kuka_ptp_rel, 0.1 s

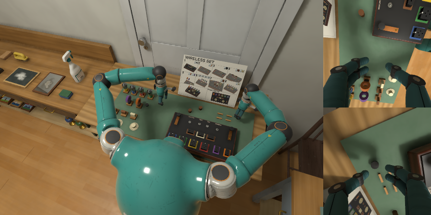R joints 90 59 -86 70 -81 76 46, 571 -304 83, -1 0 -100, -95 30 1, 35, tips 0 -27 145, 12 26 146, -12 26 146. L joints 98 64 -72 110 -79 90 -105, 434 164 214, 0 0 -100, -99 -12 0, 36, tips 0 27 145, 12 -26 147, -12 -26 146. Torso joints 470. Base. Camera -171 -143 1118, 50 27 -82, 36 -93 -8

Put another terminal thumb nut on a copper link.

R: PTP_REL {A1 -0.92, A2 -0.80, A3 0.02, A4 -1.27, A5 -0.01, A6 -0.78, A7 -2.95}
R: GRIP(35.9)
L: PTP_REL {A1 -0.28, A2 1.46, A3 -0.23, A4 0.24, A5 0.12, A6 -0.48, A7 -1.32}
L: GRIP(36.1)
